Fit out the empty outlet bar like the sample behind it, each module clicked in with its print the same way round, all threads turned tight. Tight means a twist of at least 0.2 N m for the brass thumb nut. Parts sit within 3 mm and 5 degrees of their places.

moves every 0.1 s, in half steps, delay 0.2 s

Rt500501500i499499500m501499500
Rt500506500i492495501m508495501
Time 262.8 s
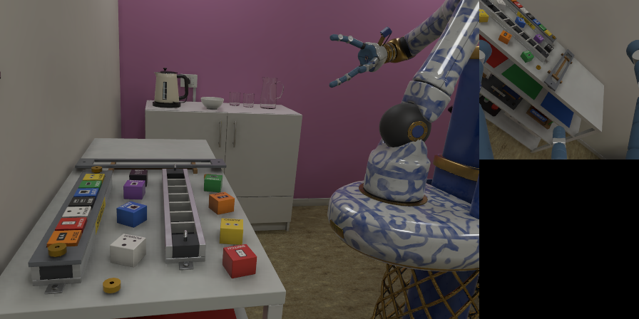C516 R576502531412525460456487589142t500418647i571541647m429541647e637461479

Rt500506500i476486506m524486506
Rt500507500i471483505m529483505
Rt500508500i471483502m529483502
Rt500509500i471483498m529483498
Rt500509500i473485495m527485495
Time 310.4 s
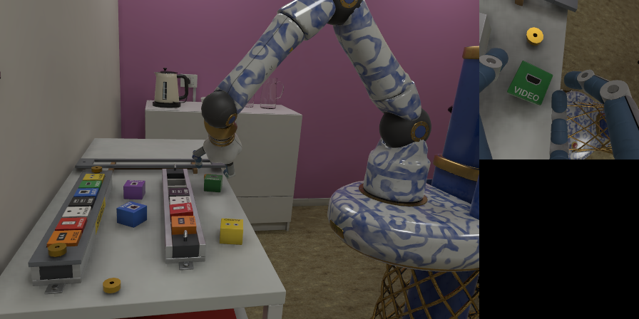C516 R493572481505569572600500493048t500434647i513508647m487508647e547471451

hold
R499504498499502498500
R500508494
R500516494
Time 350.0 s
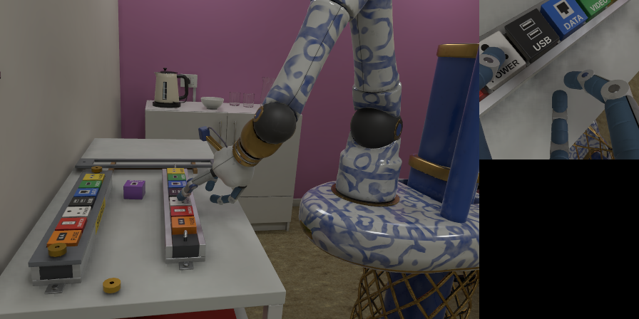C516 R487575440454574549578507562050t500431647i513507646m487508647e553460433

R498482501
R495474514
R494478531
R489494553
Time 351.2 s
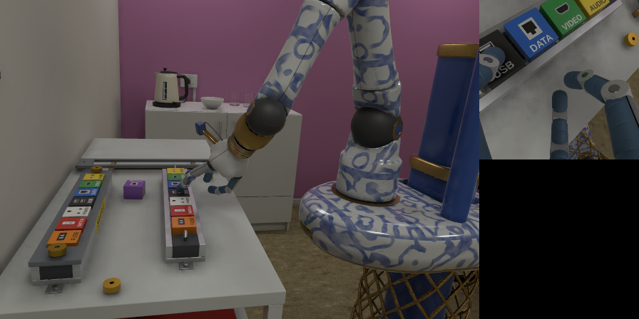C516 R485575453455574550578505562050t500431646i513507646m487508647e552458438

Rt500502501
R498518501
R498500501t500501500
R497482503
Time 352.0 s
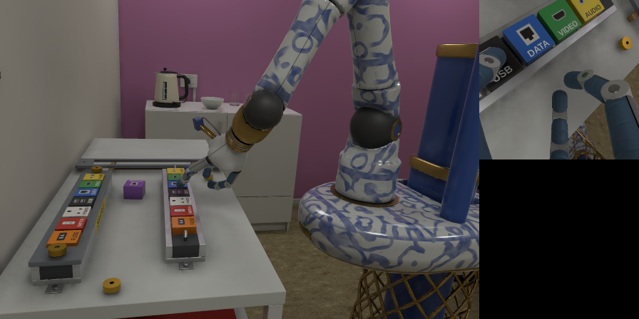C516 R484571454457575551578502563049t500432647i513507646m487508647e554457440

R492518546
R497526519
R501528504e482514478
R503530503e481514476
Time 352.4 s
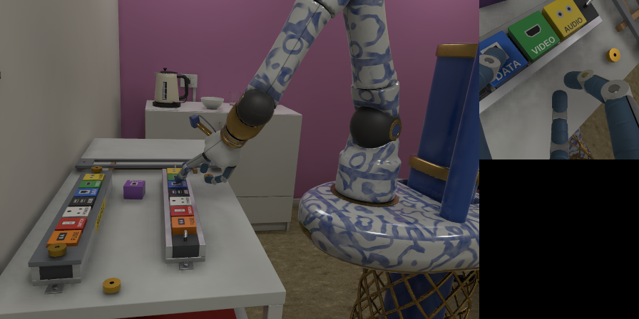C516 R481573465458575552578500563049t500432647i513507646m487508647e552457443

R501528502
R500524500504498491500
hold
hold
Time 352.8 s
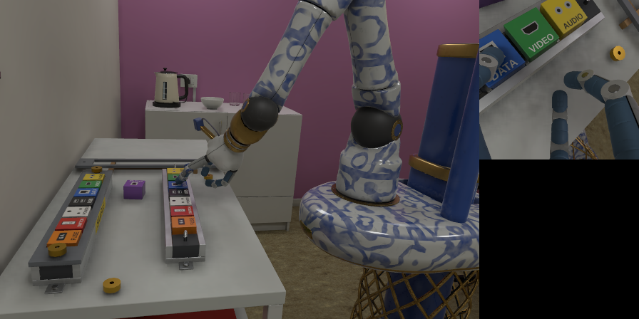C516 R482575465455574550578506562050t500431646i513507646m487508647e551458441

R498500499
R496480501t500501501
R496462516
R496458532
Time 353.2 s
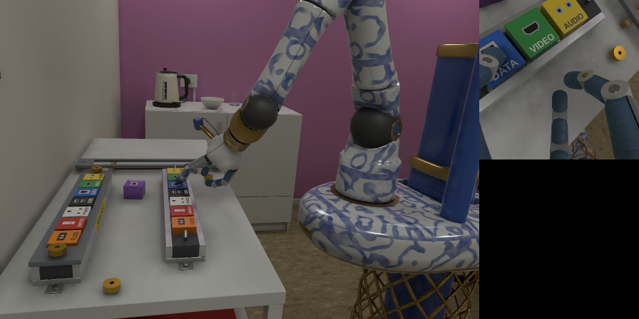C516 R481574465456575549578505563049t500432646i513507646m487508647e552458442

R491478550
R488500561
R490518546
R495528520
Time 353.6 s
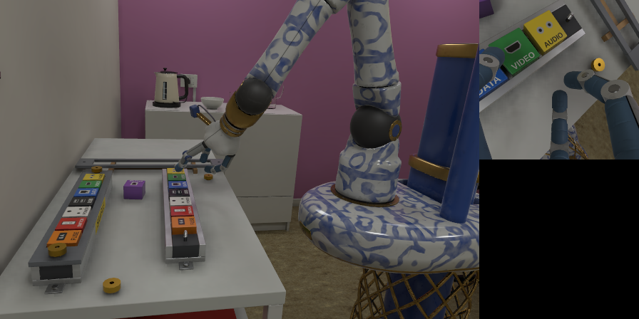C516 R480568473458575551578501563050t500431646i513507646m487508647e556455447

R501530502
R502528501
R503526503
R502530501t500501500
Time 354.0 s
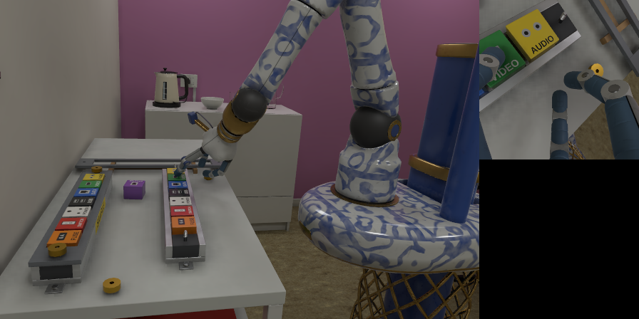C516 R479573477458575551578500563050t500431646i513507646m487508647e551457446

R502528499
hold
hold
hold
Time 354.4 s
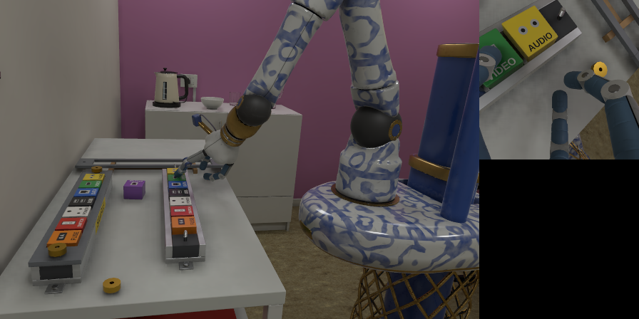C516 R480575478455574550578506562052t500428645i513507646m487508647e549458445

R498500501t500502501
R499480502
R497474513
R496478530
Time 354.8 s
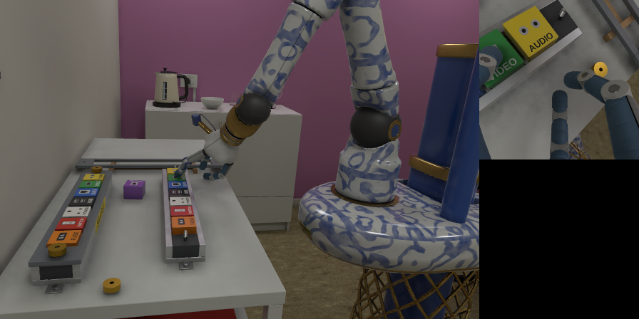C516 R479574478456575550578504563051t500430646i513507646m487508647e550458445

R489494551
R486506562
R490518546
R497524521
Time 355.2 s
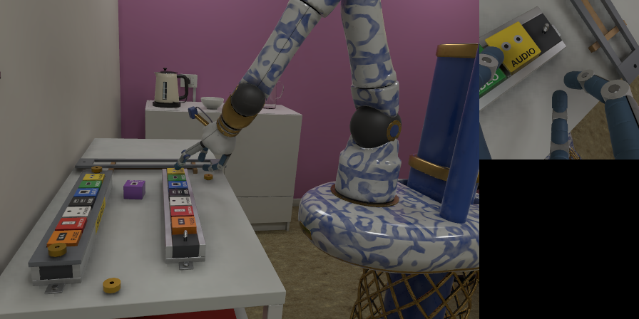C516 R478571485458575551577500563050t500430646i513507646m487508647e552457448

R502528506
R503530503
R502528501
R500524500t500502501
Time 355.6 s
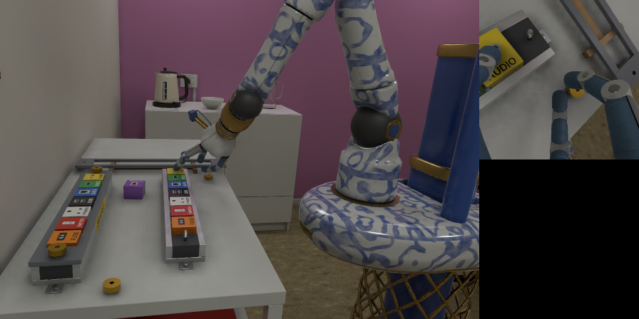C516 R477574490456574551578503563052t500428645i513507646m487508647e547458448

hold
hold
R500508500t500532502i515509501m485508500
R500492500t500535500i526516500m473515499
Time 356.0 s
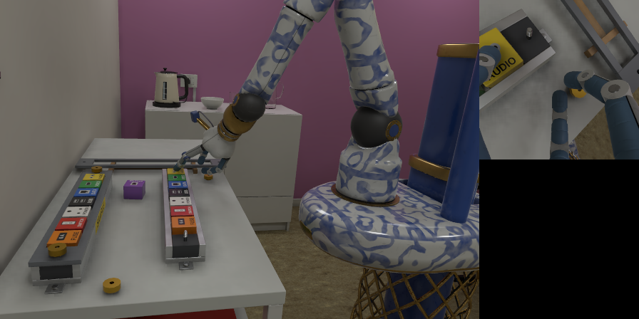C516 R477575490455574549578506563052t500428645i513507646m487508647e546458449

R500468506505498488500t500532500i529517500m471516499
R497450511502494491500t500514499i525514499m475514499
R487454514497486490500t500484501i520511499m480511499
R479472520492480488500t500476501i514508500m486508500
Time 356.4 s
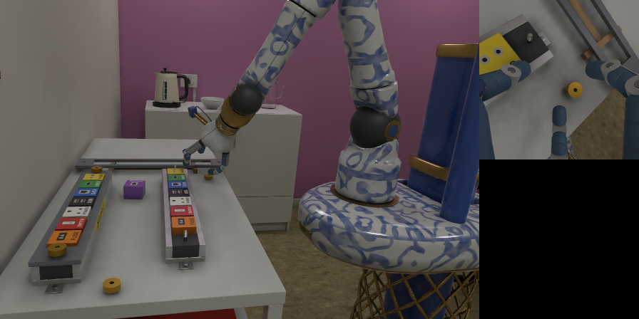C516 R476570490457575550577502564070t500460646i538522647m462522647e550457450

R468488527490474484500t500480500
R465494532488470485500m496502500
R462496535488468485500
R460496536489466482500
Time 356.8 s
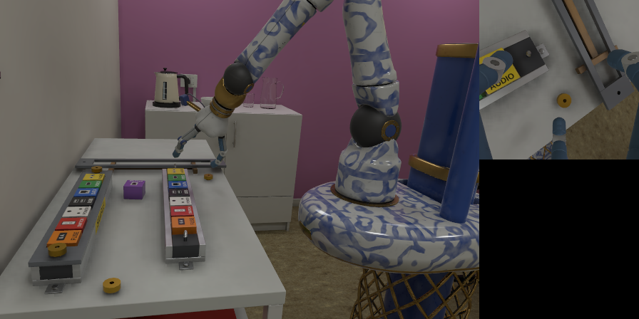C516 R471565495457582538566500575110t500437647i555532647m445532647e554455456

R456498537488464480500e478516589
R454498537486460479500e475526600
R453498542486458477500e471536607
R451498542489458476500e464548605
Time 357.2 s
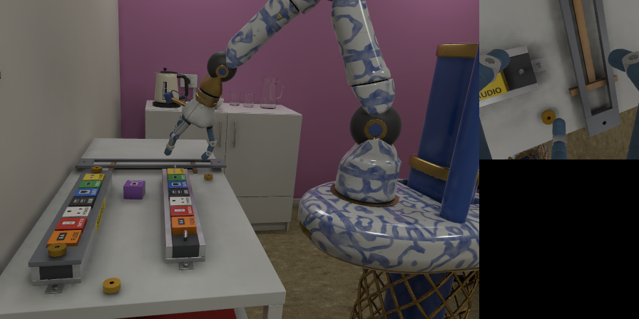C516 R462565502462590522547499588112t500436646i555532647m444532647e550457470

R449498543491460475500e457560601
R449498543493460475500e450572592
R447498543495458474500e442584584
R449498541500460475500e435592565
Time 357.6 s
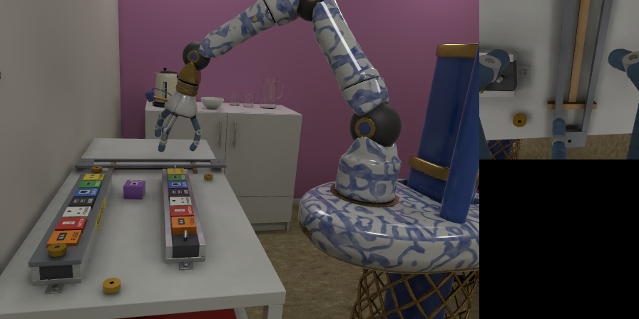C516 R452565510475597505518500598112t500436646i555532647m444532647e542466491

R451500540502464477500e428596542
R457508534503468479500
R467518525502476483500
R479532514503484489500
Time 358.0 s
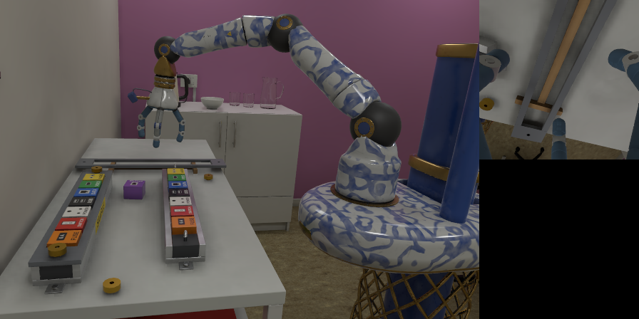C516 R442565518493600499490500600112t500436646i555532647m444532647e529485505

R488540508503490495500
R493534506
R496522501
R499510498
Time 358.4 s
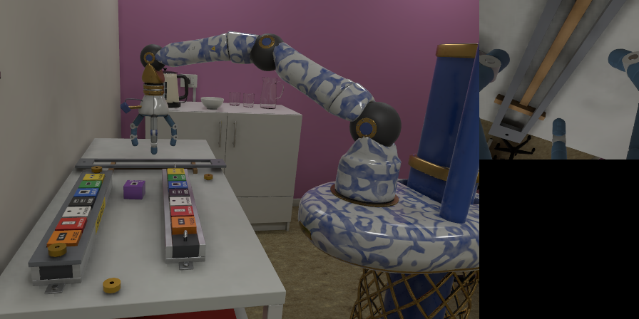C516 R439572521501600500479501598112t500436646i555532647m444532647e518498505

hold
hold
R500504500
R500510500
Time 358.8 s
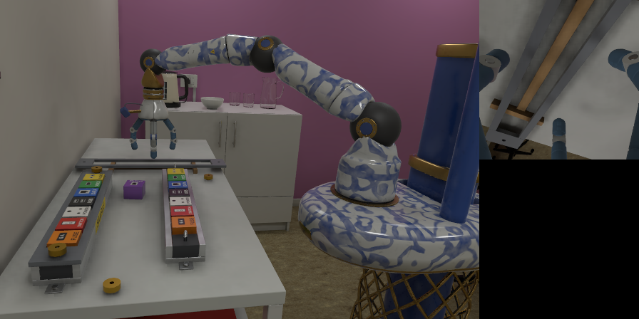C516 R439574521500600500479500598112t500436646i555532647m444532647e518499505

R500520500500502500500
R499530498
R499534498
R500532500
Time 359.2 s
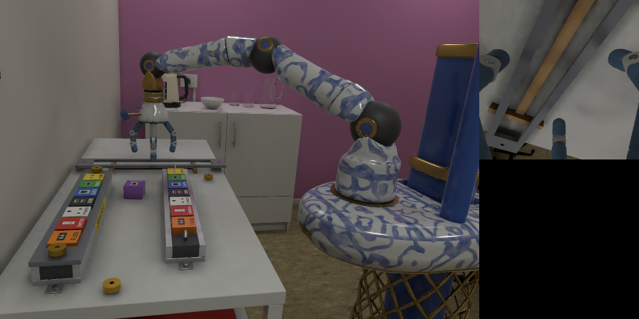C516 R439577521500600500480500598112t500436646i555532647m444532647e518500506

R500522500
R500514500
R500508500
hold
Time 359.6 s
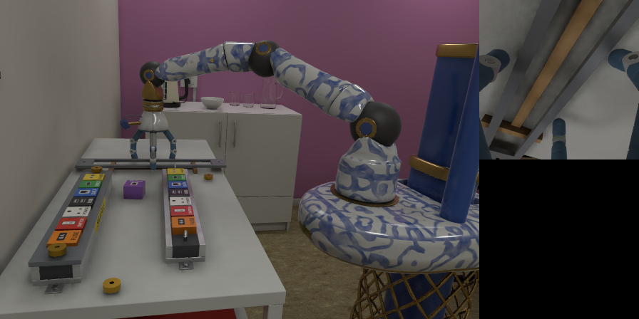C516 R438583521500600500480500598112t500436646i555532647m444532647e517502507

hold
hold
Rt500512501
hold
Rt500512501
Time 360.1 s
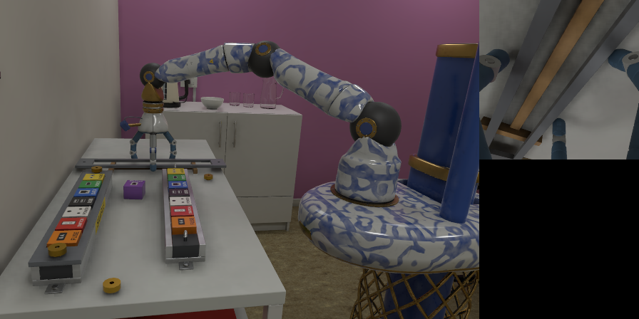C516 R439584521500600500480500598112t500436647i555532647m444532647e517503507

Rt500512500
Rt500512500
Rt500512500
Rt500512499
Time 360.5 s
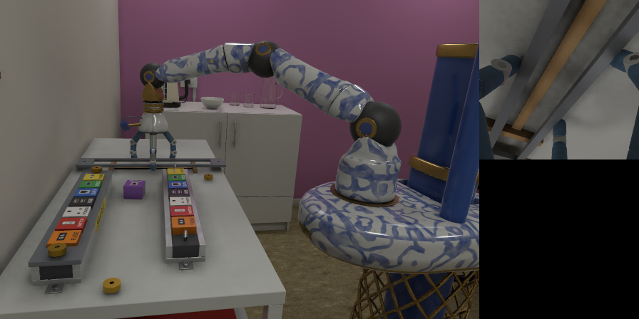C516 R439584521500600500480500598105t500449648i556534647m444534647e517503507

Rt500512499
Rt500512499
Rt500512499
hold
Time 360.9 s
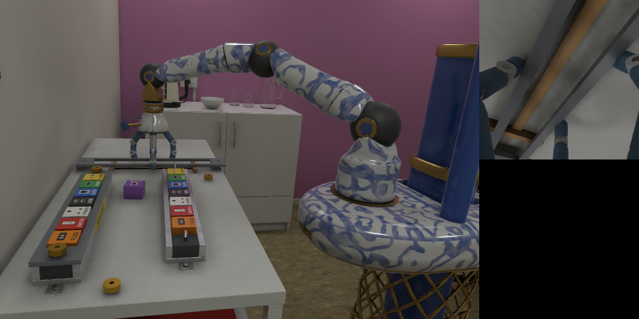C516 R439584521500600500480500598104t500453648i556536647m444536646e517503507

hold
R500490500
R500476500
R500460500
R501446498
R504438491500496500500
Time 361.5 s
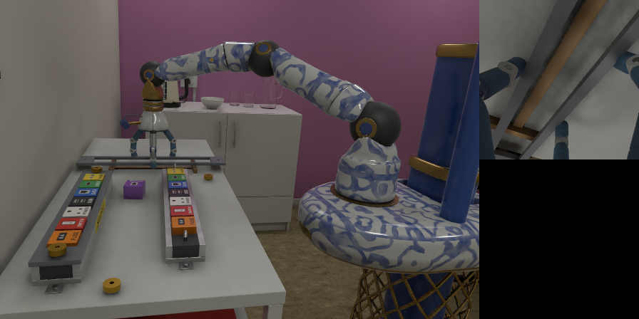C516 R439581521500600500480500598104t500453648i556537646m444537646e517502507

R506440484500490500500
R513454470500482500500
R517468456500476500500
R522484444500468500500
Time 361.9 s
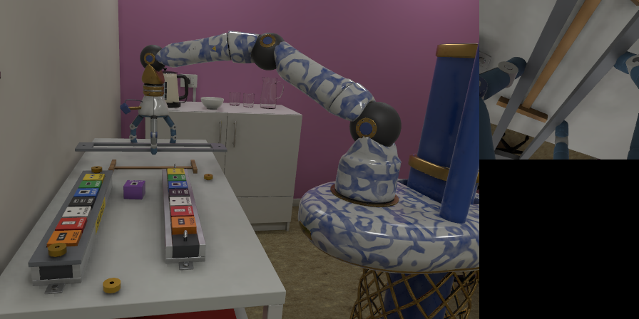C516 R439570519500600500477500597104t500454648i556537646m444537646e519497505

R524494436499462502500
R525500431498460501500
R527498431498462501500e522466488
R525500431498462501500
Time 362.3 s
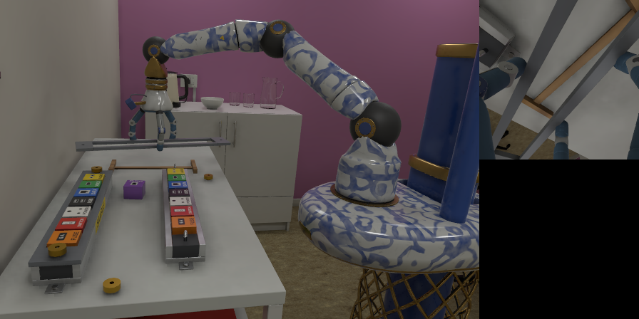C516 R443566508499600500456500590104t500454648i556537646m444537646e525488504

R527498431498460501500
R525500431498460501500
R525500431498460501500
R525500431498460501500
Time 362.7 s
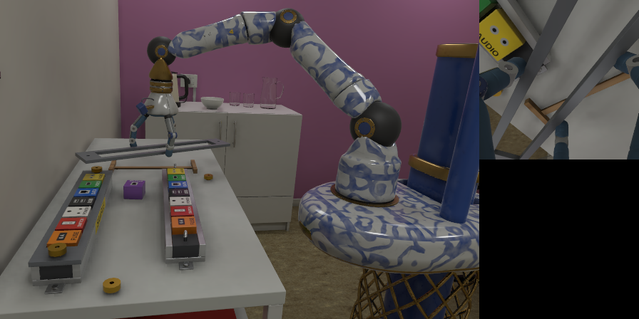C516 R449566493498600499432499573104t500454648i556537646m444537646e529482502

R527498431498460499500
R525498433498462499500
R525500433496462499500
R525500431496460501500
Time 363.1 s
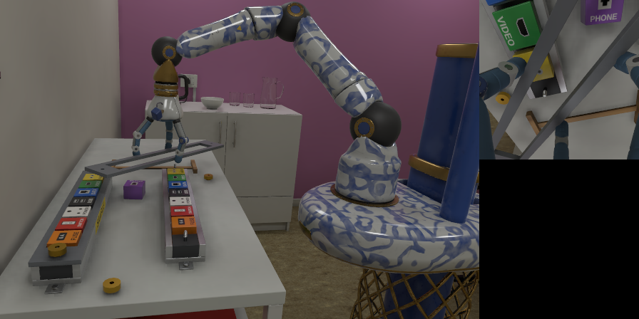C516 R454566479498600498414500550104t500454648i556537646m444537646e531478500

R525498431498460501500
R525498431498460499500
R525500431498462499500e494496485
R525500433498462499500e493496483
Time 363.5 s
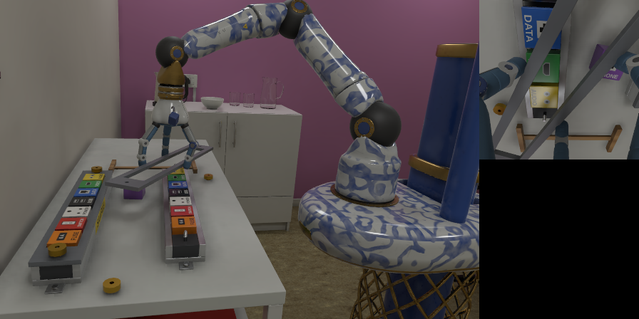C516 R460566464498600496403500524104t500454648i556537646m444537646e532477498

R524498434498462501500
R520500443498466499500
R517502454498472499500
R511504466498482499500
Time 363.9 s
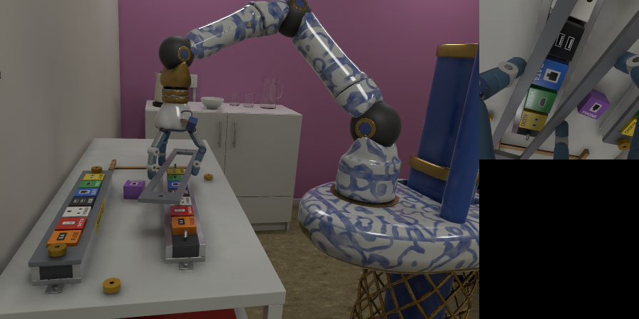C516 R465566450500600494400500495104t500454648i556537646m444537646e531476495

R509504479498488501500
R504502491
R501500498
hold
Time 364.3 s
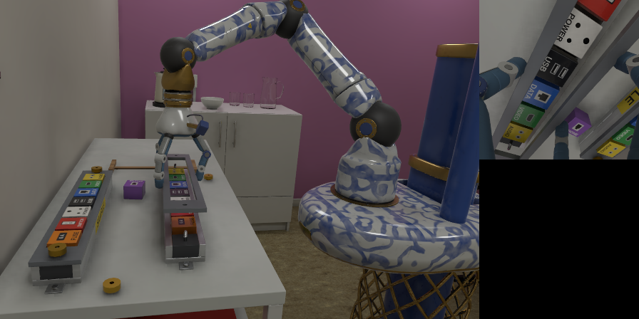C516 R468566442502600493402500480104t500454648i556537646m444537646e529477494

hold
R499506498499500496500
R501510496
R501512496499502496500
R501510498
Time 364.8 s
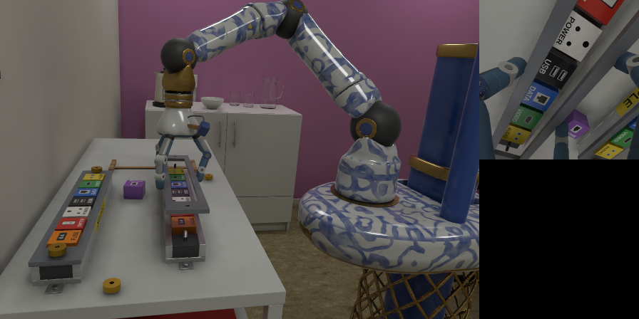C516 R469567442502600493402501479104t500454648i556537646m444537646e528478494

R500512500500500500500
R498514501
R500516500
R500518500502500499500
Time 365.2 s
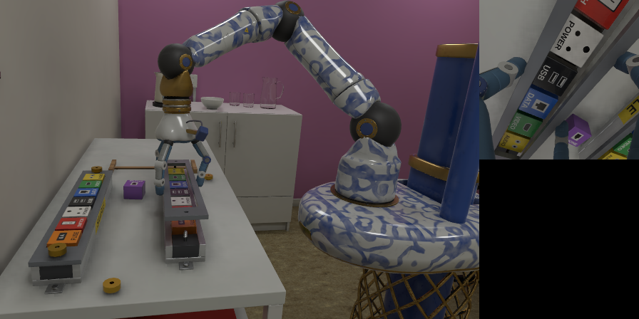C516 R469570441504600492402502480104t500454648i556537646m444537646e526479494

R500518500
R499514498502500501500
R501510498502500501500
R501508498502500501500
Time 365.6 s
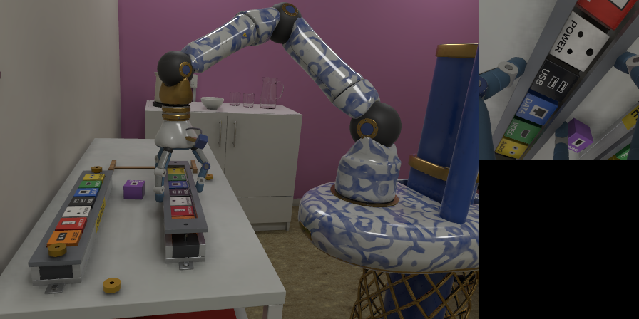C516 R469574441504600494402503480105t500454648i556537647m443537646e525480493

R499510498504500501500
R499510498504500501500
R499512498502500501500
R500512500502500501500
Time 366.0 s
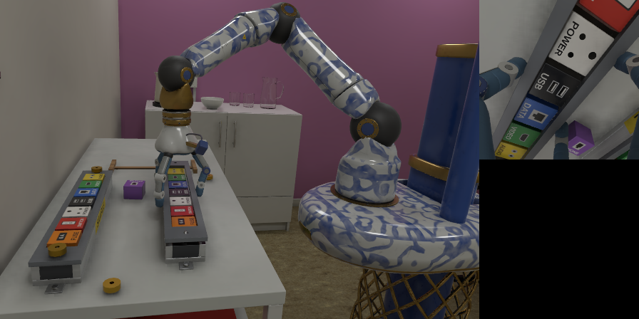C516 R469576441503600497402502480105t500454648i556537646m443537646e524480492

hold
hold
R500496500498500499500
R500488500496500499500
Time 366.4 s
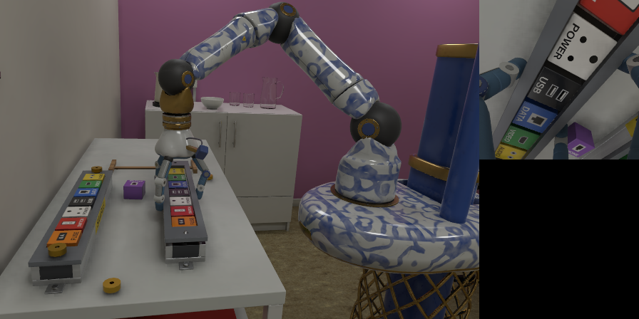C516 R469577441502600499402502480104t500455648i556537646m443537646e523480491

R500480500496500499500
R501476502496500499500
R501474502496500499500
R501474502496500499500
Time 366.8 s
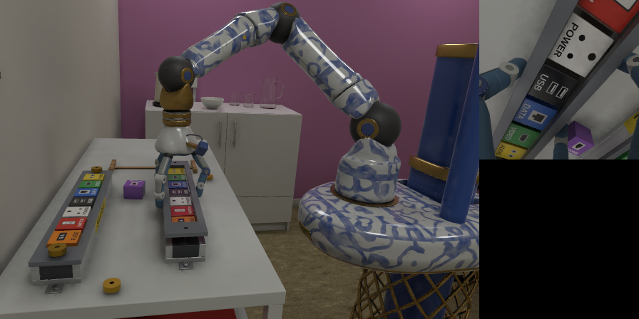C516 R469575441503600497402502480104t500455648i556537646m443537646e524480492

R500472500496500499500
R500474500
R500480500498500499500e501504512
R501486502e498510515
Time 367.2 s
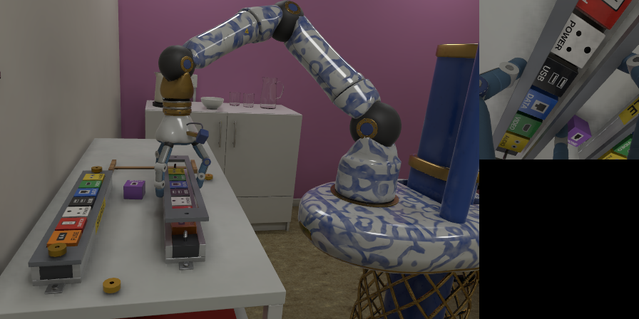C516 R469570441503600494402502480104t500455648i556537646m443537646e526479494

R499494502e498508509
hold
hold
hold
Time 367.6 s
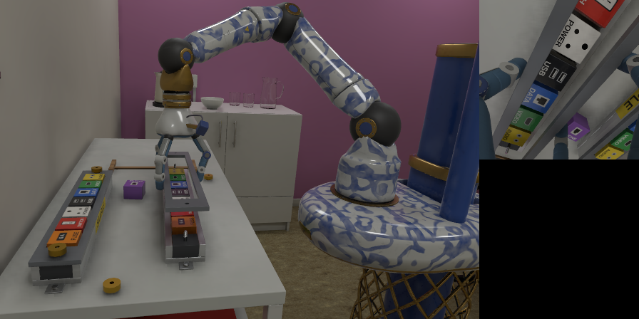C516 R469567441504600492402502480104t500455648i556537646m443537646e527480496

R500502506
R499508511
R497510513499500498500
R497510513
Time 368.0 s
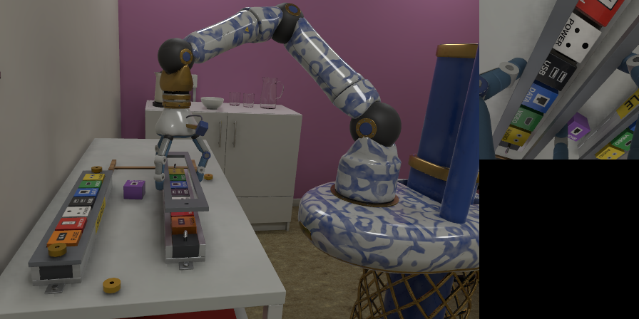C516 R468567442504600492402502480104t500455648i556537646m443537646e527480496

R497510513498500499500
R499510513
R500510508
R501512502
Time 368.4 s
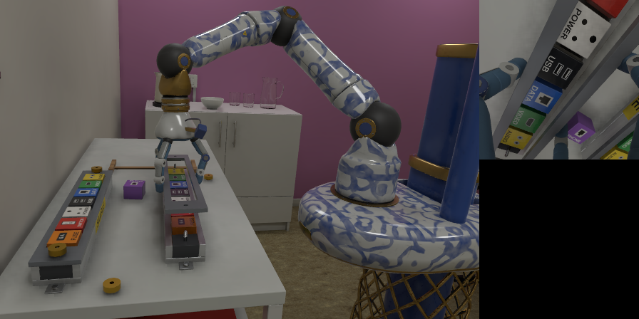C516 R468570444505599491402503480104t500455648i556537646m443537646e526482498

R500512500
R500514500
R500516500
R500518500
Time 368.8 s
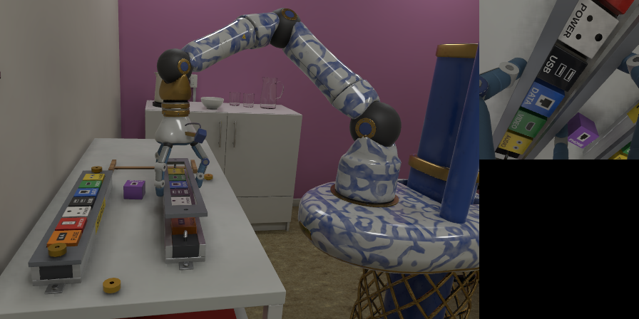C516 R468572445505599491402503480104t500455648i556537646m443537646e526483499

R500516500502500499500
R500514500504500501500
R499510498
R499510498504500501500
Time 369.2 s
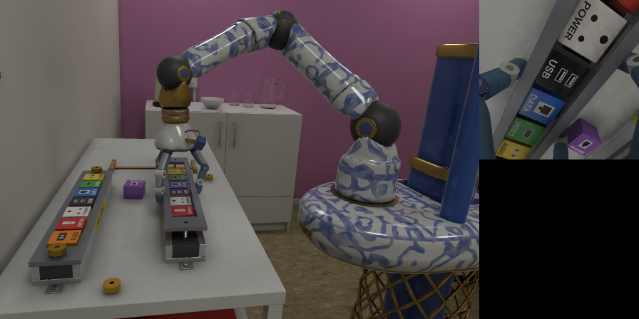C516 R468576445505600493402504480104t500456648i556537646m443537646e524484498

R500510500504500501500
R502510499504500501500t500506499
R500512500504500501500
R500512500504500501500
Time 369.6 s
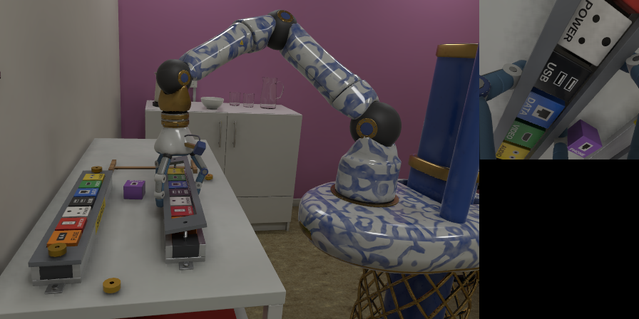C516 R468578445504600495402503480101t500460648i557536646m443536646e523484497

R500512500
hold
Rt500503501
hold
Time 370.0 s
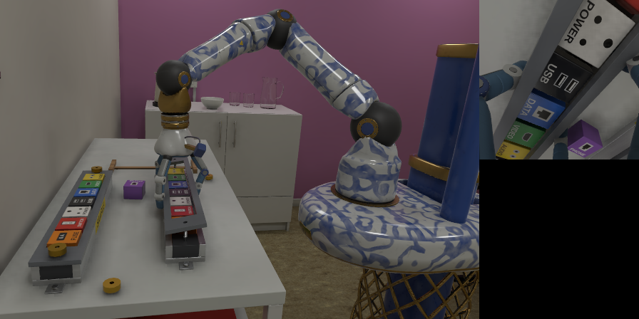C516 R468578445505600498402504480101t500460647i557536646m443537646e523484496

R500510500
R500504500499500502500
R500498500496500501500
R500490500494500502500
R501482502494500502500
R501476502494500502500
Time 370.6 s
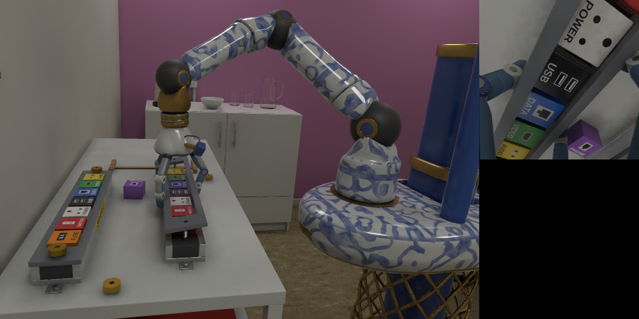C516 R468577445505600496402504480101t500459648i557535646m443536646e523484496

R500474500496500499500t500505500
R500472500496500499500
R501472502496500499500
R501478502
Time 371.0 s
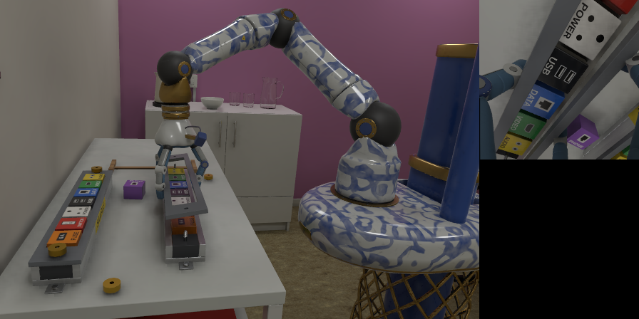C516 R468573445505600493402503480101t500459649i557535646m443536646e525483498

R500486500
hold
R500498500
hold
